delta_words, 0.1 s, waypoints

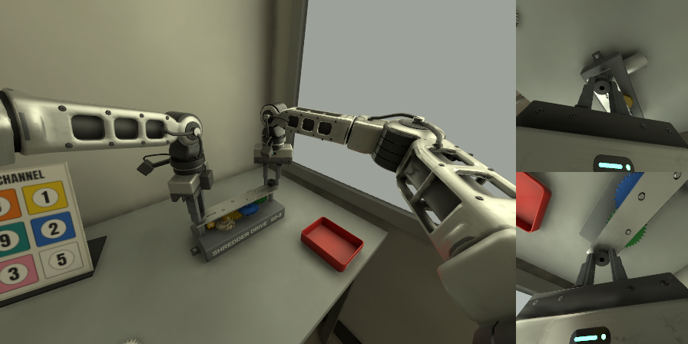R 44 289 483, 0 100 0, -100 0 5, 26. L -149 290 334, -1 100 0, 3 0 100, 25. Base. Camera 414, 0 47 88, 100 0 0

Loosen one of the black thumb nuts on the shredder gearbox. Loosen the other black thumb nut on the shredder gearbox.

R right 0 ccw 40 close 26 L left 1 near 1 ccw 39 close 25 B500500500
